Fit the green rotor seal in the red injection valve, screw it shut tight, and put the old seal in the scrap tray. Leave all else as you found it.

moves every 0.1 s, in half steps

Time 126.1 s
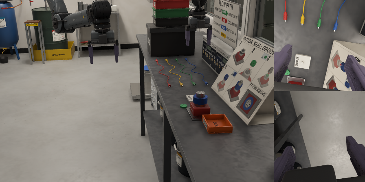C522 R462601589500600500400500491094e409570657 L572599647500600500600500509094e587503714

hold
B500501497
B499503491
B497506482
B496508473
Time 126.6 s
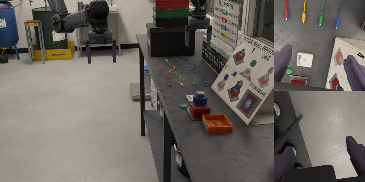C522 R459601589500600500400500495094e409570658 L571599643500600500600500505094e588503710

B495511464
B494514455
B493517448
B493519442
B492520436
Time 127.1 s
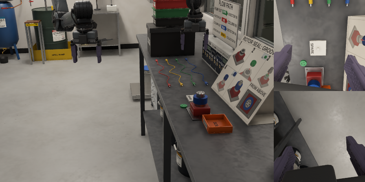C522 R444601591500600500401500512094e406570669 L563599626500600500599500488094e591503688

B491522430
B491523426
B491525423
B491525421
B490525420
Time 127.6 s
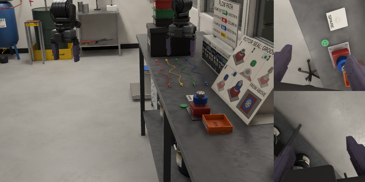C522 R418601601500600500409500542094e406570685 L542599597500600500591500458094e589503651

B490526420
B491526421
B491525423
B491523427
B491522431
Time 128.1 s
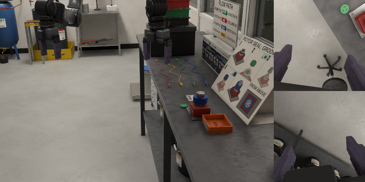C522 R398601618500600500425500567094e411570702 L515599578500600500575500433094e575503615

B492520436
B493518442
B494516448
B494514456
B495511464
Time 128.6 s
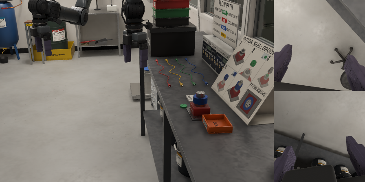C522 R387601633500600500440500580094e417570713 L494599570500600500560500420094e559503593

B496508473
B498506482
B499503491
hold
hold
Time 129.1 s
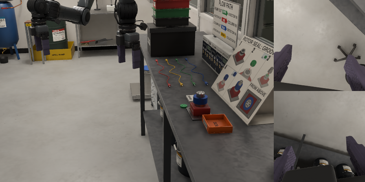C522 R385601636500600500444500583094e419570716 L489599569500600500556500417094e554503587

hold
hold
hold
L516506500500540500480e523556512
L536514498500580500500e542588527
L555524499500586500500e552580540
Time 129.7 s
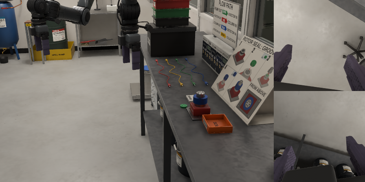C522 R385601636500600500444500583094e419570716 L492600568500600500529500404087e559514590

L573528496500578500500e555550545
L580530496500578500500e558534550
L589534496499588498500e555532554
L596536494499594498500e554534559
L598536495500596500500e550528561
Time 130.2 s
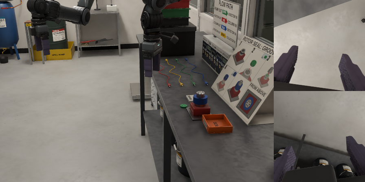C522 R385601636500600500444500583094e419570716 L515609567500600500451500413074e574525605

L598536495500596500500e548518560
L597538493498596501500e541512557
L596538494498596501500e536504551
L594536495497594499500e531492542
L593534494497594499500e526494538
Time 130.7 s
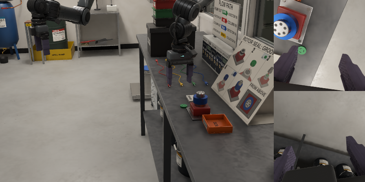C522 R385601636500600500444500583094e419570716 L539618566500600500403500476074e585527619

L591534495500592500500e519510538
L585532496500592500500e512522534
L565526498500594500500e506536536
L543516499500584500500e502524520
L518508499500548500500e502504508
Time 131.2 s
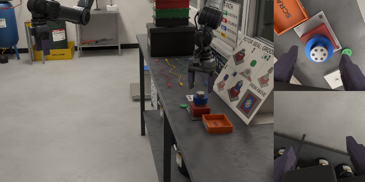C522 R385601636500600500444500583094e419570716 L562626565500600501424499565074e588532628

L505502497499516498500e501500502
hold
L498500501
hold
L500500500500500500496
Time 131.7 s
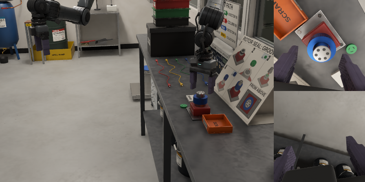C522 R385601636500600500444500583094e419570716 L562627565500600500428500570074e588532628

L497512502500514500500
L493528504500534500500e495518503
L495544503500546500500e489528501
L498554501500546500500e487526498
L500542500498532501500e490524499
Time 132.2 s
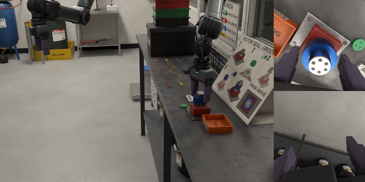C522 R385601636500600500444500583094e419570716 L561637565500600500455500589070e586537627

L498522501498514501477e494522506
L501510502500502500500e496514505
hold
hold
hold
hold
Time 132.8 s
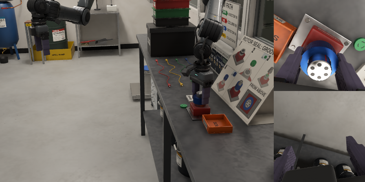C522 R385601636500600500444500583094e419570716 L561638565500600500458500591056e585540628

L500504500500450500500
L500502500500400500500
L500502500500382500500e485544518
L500502500500380500500e487532514
L500504500500380500500e494514506
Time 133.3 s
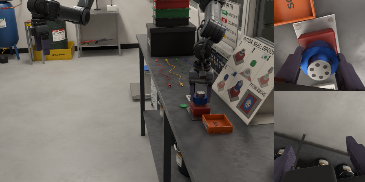C522 R385601636500600500444500583094e419570716 L561638565500600500402500522056e583547631

L500504500500380500500e498504501
L500504500500380500500e499504503
L500504500500378500500e497506504
L500504500500378500500e499502503
L500504500500380500500e502498499
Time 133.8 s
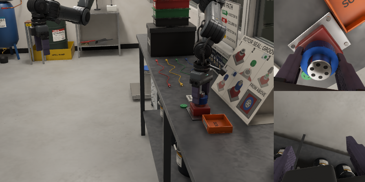C522 R385601636500600500444500583094e419570716 L561638565500600500430500428056e582548631

L500504500500380500500e501500502
L500504500500380500500e499502503
L500504500500380500500e500498500
L500504500500380500500e500500500
L500504500500380500500e500502500
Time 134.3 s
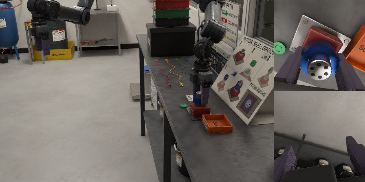C522 R385601636500600500444500583094e419570716 L561638565500600500544500410056e583547631

L500504500500380500500e502498499
L500504500500380500500e500498500
L500504500500380500500e498502501
L500504500500380500500e500500500
L500504500500380500500e498504501
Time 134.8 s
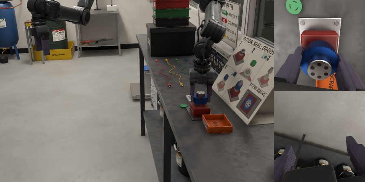C522 R385601636500600500444500583094e419570716 L561638565500600500600500501056e583547631

L500504500500380500500e497506502
L500504500500386500510e501498497
L500504500500428500508
hold
hold
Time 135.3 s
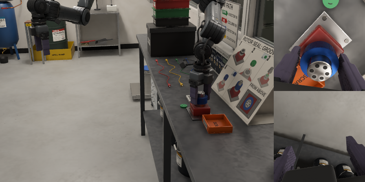C522 R385601636500600500444500583094e419570716 L561639565500600500579500561066e583548631

L500498500500506500500
L500498500500548500500e509476491
L500500500500594500500
L502500499500614500500
L501500502500618500500
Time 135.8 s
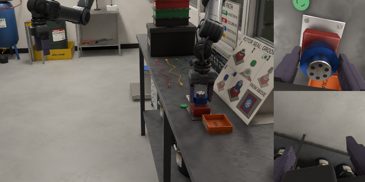C522 R385601636500600500444500583094e419570716 L562639565500600500600500496064e585541628

L500498500500618500500e507472487
L499498498500618500500e502492495
L498500501500618500500e501498497
L500500500500618500500e501496497
L502500499500618500500e500500500
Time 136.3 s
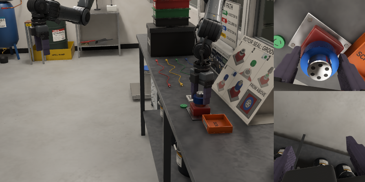C522 R385601636500600500444500583094e419570716 L561638565500600500549500413064e586537626

L500500500500618500500e499506503
L500502500500616500500e500500500
L500500500500618500500e500496500
L500500500500618500500e500498500
L500500500500618500500e500506504
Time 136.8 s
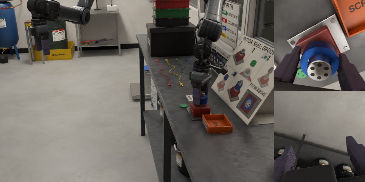C522 R385601636500600500444500583094e419570716 L561638565500600500443500418064e585537626

L500500500500618500500e501502502
L500500500500618500500e501498502
L500500500500618500500e500498500
L500500500500616500500e499504503
L500500500500618500500e500500500
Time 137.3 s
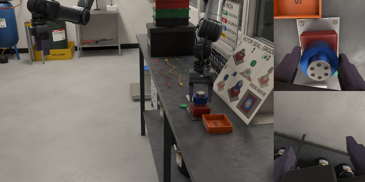C522 R385601636500600500444500583094e419570716 L561638565500600500401500516064e585538627

L500500500501618502500e500500500
L500500500501618502500e500500500
L500500500500608500483e503492496
L500500500500568500500
L500500500500524500500
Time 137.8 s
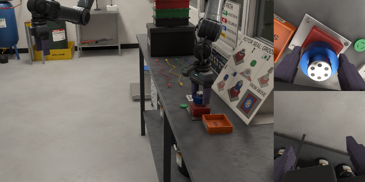C522 R385601636500600500444500583094e419570716 L561638565500600500458500591064e586536626

hold
hold
hold
L500500500500492500500
L500500500500450500500e494532517
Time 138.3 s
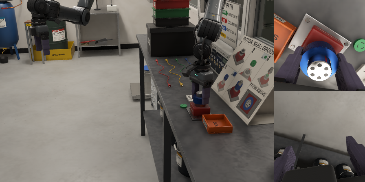C522 R385601636500600500444500583094e419570716 L561638565500600500452500588057e586536626

L500500500500404500500
L500500500500386500500
L500500500500382500500
L500500500500382500500
L500500500500382500500e496514509
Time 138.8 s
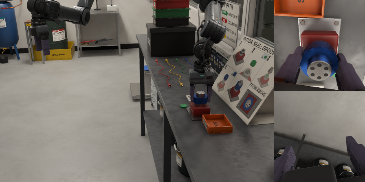C522 R385601636500600500444500583094e419570716 L561638565500600500400500498057e583547631

L500500500500382500500e501500502
L500500500500382500500e501500502
L500500500500382500500e501498502
L500500500500382500500e502496499
L500500500500382500500e499504503
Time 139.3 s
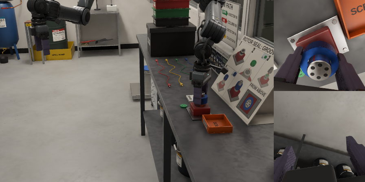C522 R385601636500600500444500583094e419570716 L561638565500600500459500409057e583547631

L500500500500382500500e498504501
L500500500500382500500e500500500
L500500500500382500500e500502500
L500500500500382500500e499500498
L500500500500382500500e501496497
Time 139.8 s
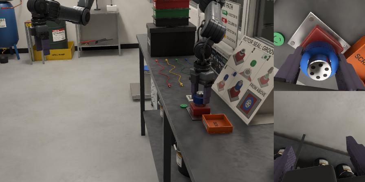C522 R385601636500600500444500583094e419570716 L561638565500600500564500423057e583547632

L500500500500382500500e499500498
L500500500500382500500e499500498
L500500500500382500500e501496497
L500500500500382500500e501498497
L500500500500382500500e499502498
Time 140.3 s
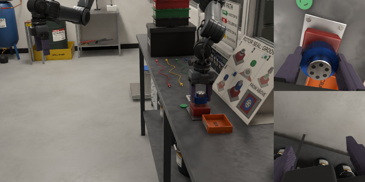C522 R385601636500600500444500583094e419570716 L561638565500600500597500525057e583547631

L500500500500390500510e498506501
L500500500500432500508
hold
hold
L500500500500500500500
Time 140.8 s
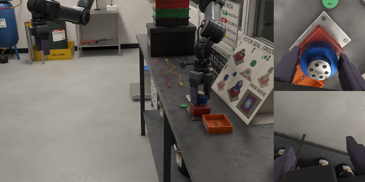C522 R385601636500600500444500583094e419570716 L561638565500600500579500562065e582548632

hold
hold
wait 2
L500500500500550500500
L500500500500600500500
L502500499500616500500e514454481
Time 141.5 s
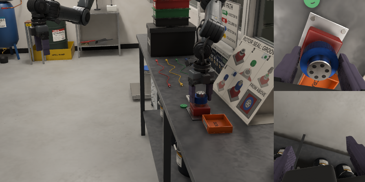C522 R385601636500600500444500583094e419570716 L561638565500600500598500518065e584545630

L500500500500616500500
L500500500500618500500e509464483
L498500501500618500500e504482491
L500500500500618500500e501496497
L500500500500618500500e500500500
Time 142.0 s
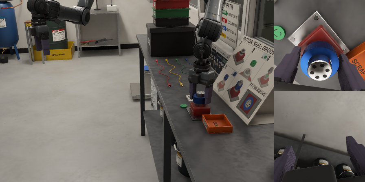C522 R385601636500600500444500583094e419570716 L561638565500600500568500426065e586537627

L500500500500618500500e498504501
L500498500500618500500e500500500
L500500500500618500500e500500500
L502500499500618500500e500500500
L500500500500618500500e500502500
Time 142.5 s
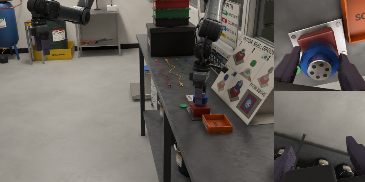C522 R385601636500600500444500583094e419570716 L561638565500600500463500407065e586537627

L500500500500618500500e500500500
L500500500500618500500e500500500
L500500500500616500500e500500500
L500500500500616500500e499504503
L500500500500618500500e501500502
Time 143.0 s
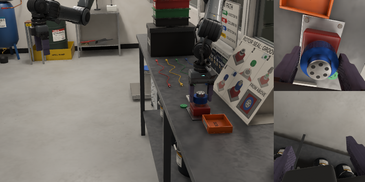C522 R385601636500600500444500583094e419570716 L561638565500600500400500504065e585537627

L500500500500618500500e501500502
L500500500500618500500e501500502
L500500500500618500500e502494499
L500500500500610500482e500498500
L500500500501568502500
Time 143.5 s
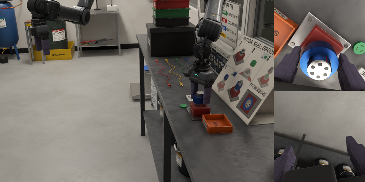C522 R385601636500600500444500583094e419570716 L561638565500600500454500589065e586537627

hold
L502500499500504500500
hold
hold
L500500500500490500500
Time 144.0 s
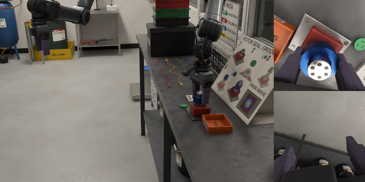C522 R385601636500600500444500583094e419570716 L561638565500600500457500590057e586537626

L500500500500450500500
L500500500500406500500e493538520
L500500500500386500500
L500500500500382500500
L500500500500382500500
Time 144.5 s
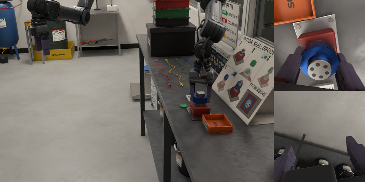C522 R385601636500600500444500583094e419570716 L561638565500600500405500531057e584545630

L500500500500382500500e492518507
L500500500500382500500e499500498
L500500500500384500500e503494496
L500500500500382500500e499500498
L500500500502382499500e499500498
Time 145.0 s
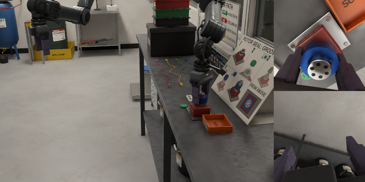C522 R385601636500600500444500583094e419570716 L561638565500600500439500420057e583547631

L500500500502382499500e501496497
L500500500500382500500e497504499
L500500500500382500500e497504499
L500500500500382500500e501498497
L501500502500382500500e499500498
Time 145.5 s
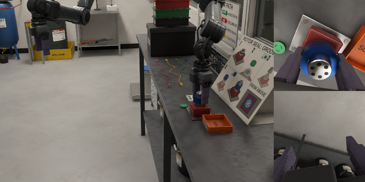C522 R385601636500600500444500583094e419570716 L561638565500600500545500411057e583547631

L501500502501382502500e499500498
L501500502501382502500e501496497
L501500502500382500500e501498497
L501500502501382502500e500502500
L501500502501382502500e502498499
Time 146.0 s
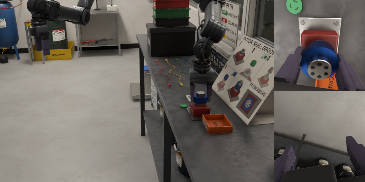C522 R385601636500600500444500583094e419570716 L561638565500600500600500503057e583547631

L501500502501382502500e498504501
L500500500500390500510e498502501
L500500500500432500508
L500500500501476502500
hold
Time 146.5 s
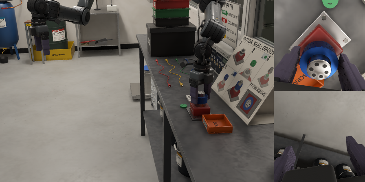C522 R385601636500600500444500583094e419570716 L562638565500600501578500562067e582547631

L500500500500508500500
L498500501500550500500
L500500500498594501500
L499498498498614501500e515456482
L500498500500618500500
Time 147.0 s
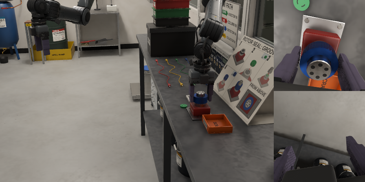C522 R385601636500600500444500583094e419570716 L561638565500600500600500496065e585541629

L500498500500616500500e507470484
L500500500500616500500e503488494
L500502500500616500500e501496497
L500500500500616500500e498504501
L500500500500616500500e498506505
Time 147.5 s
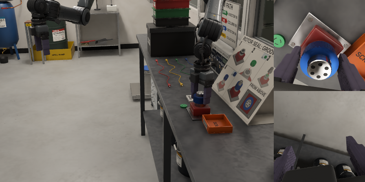C522 R385601636500600500444500583094e419570716 L561638565500600500541500409065e586537627

L500500500500616500500e501500502
L500500500500618500500e502496499
L500500500500618500500e501500502
L500500500500616500500e501500502
L500500500500616500500e502494499
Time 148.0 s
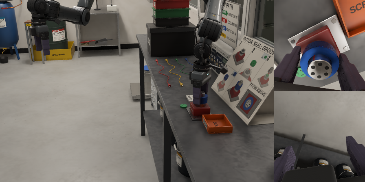C522 R385601636500600500444500583094e419570716 L561638565500600500445500416065e586538627

L500498500500618500500e500498500
L500500500500618500500e498506505
L500502500500616500500e499506503
L500500500500616500500e502496499
L500498500500616500500e501500502
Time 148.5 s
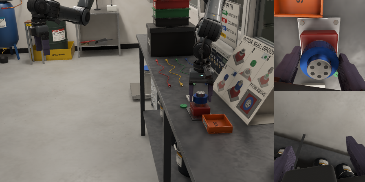C522 R385601636500600500444500583094e419570716 L561638565500600500403500523065e586537627

L500500500500608500483e500498500
L500502500501568502500
hold
hold
hold
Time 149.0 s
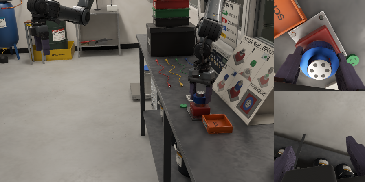C522 R385601636500600500444500583094e419570716 L561638565500600501420500560057e586537626

hold
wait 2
L500500500500452500500e496524514
L500500500499402498500
L500500500499384498500
L500500500499382498500
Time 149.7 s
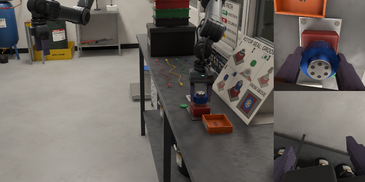C522 R385601636500600500444500583094e419570716 L561638565500600500400500506057e584543629

L500500500499382498500e492524511
L500500500500384500500e496510505
L500500500500384500500e498504501
L500500500502384499500e501498497
L500500500502382499500e501496497
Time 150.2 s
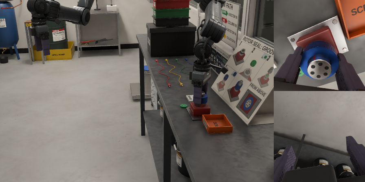C522 R385601636500600500444500583094e419570716 L561638565500600500451500413057e583546631

L500500500502382499500e498502501
L500500500502384499500e499500498
L500500500502384499500e499500498
L501500502502384499500e499500498
L501500502500384500500e501496497
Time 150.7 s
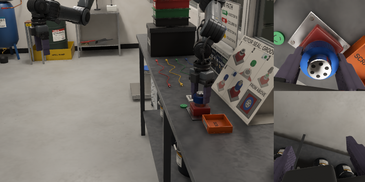C522 R385601636500600500444500583094e419570716 L561638565500600500565499424057e583547631

L501500502501384502500e501496497
L501500502501382502500e499500498
L500500500501382502500e501498497
L500498500501382502500
L500496500501384502500e497506504
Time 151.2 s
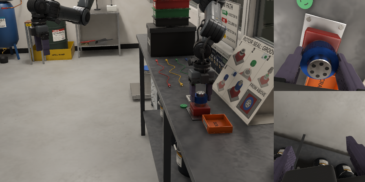C522 R385601636500600500444500583094e419570716 L561638565500600500599500514057e583547631

L500492500501392502500
L500492500500432500500
L499498503500476500500
hold
hold
